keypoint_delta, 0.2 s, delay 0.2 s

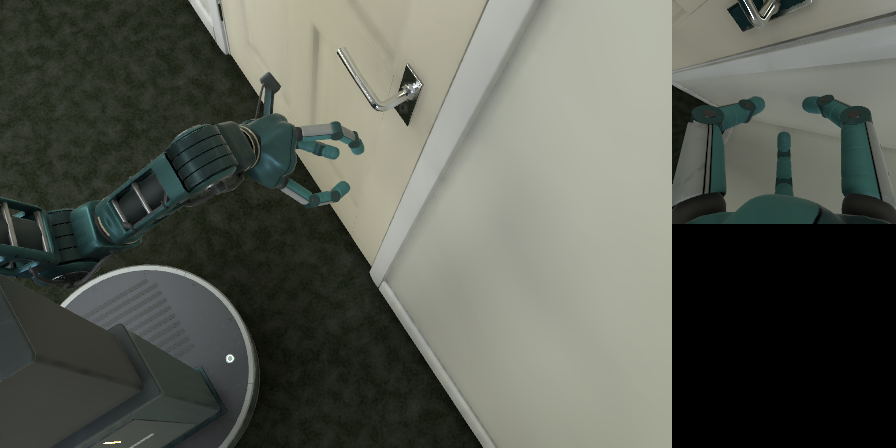R 54 978 365, 86 50 5, 41 -64 -65, 52, tips 0 -35 152, 29 17 152, -29 17 152. Camera 2053, 5 96 27, 100 -5 0

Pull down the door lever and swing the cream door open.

R496518515501491523512465549t500500499i501501500m500500500
